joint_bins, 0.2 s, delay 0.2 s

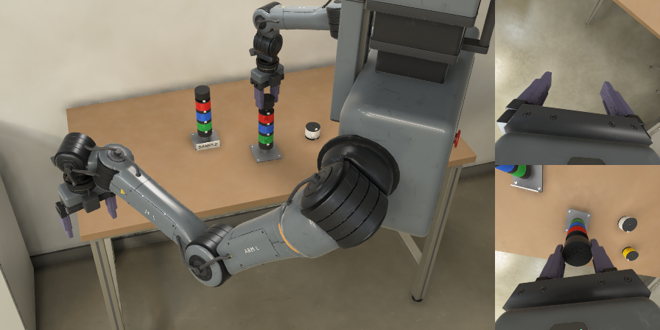R joints 57 56 -72 41 -70 -5 -78, 475 -608 1032, 0 0 -100, -50 -87 0, 49. L joints 38 -4 -17 72 31 -108 133, 619 139 1164, 6 -5 -100, -56 -83 0, 94. Torso joints 684. Base. Camera -82 923 2198, 28 -70 -66, -93 -37 -1

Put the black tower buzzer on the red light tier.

128 126 127 125 129 129 127 105 128 128 128 128 128 128 128 255 128 128 128 128
